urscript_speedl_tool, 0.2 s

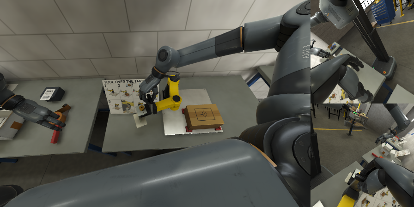R -24 448 302, 10 99 -11, -93 5 -35, 7, tips 17 38 122, 25 62 124, 6 62 124, -13 40 64. L -488 471 177, 2 100 -2, -95 2 31, 77, tips 17 0 124, 28 -93 125, 6 -93 125, -13 -41 66. Base. Head -13 58. Camera 824, 0 85 53, 100 0 0

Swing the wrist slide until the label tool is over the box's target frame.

speedl(in_tool([0.004, -0.013, 0.002, 0.00, 0.00, 0.00]), a=5) # right
rq_move(255) # right
set_thumb([0.000, 0.000, 0.000]) # right
set_index([0.000, 0.000, 0.000]) # right
set_middle([0.000, 0.000, 0.000]) # right
set_ring([0.000, 0.000, -0.014]) # right
speedl(in_tool([0.000, 0.000, 0.000, 0.00, 0.00, 0.00]), a=5) # left
rq_move(51) # left
set_thumb([0.000, 0.000, 0.000]) # left
set_index([0.000, 0.000, 0.000]) # left
set_middle([0.000, 0.000, 0.000]) # left
set_ring([0.000, 0.000, 0.000]) # left
set_base([0.000, 0.000, 0.00])
set_head([0.00, 0.00])
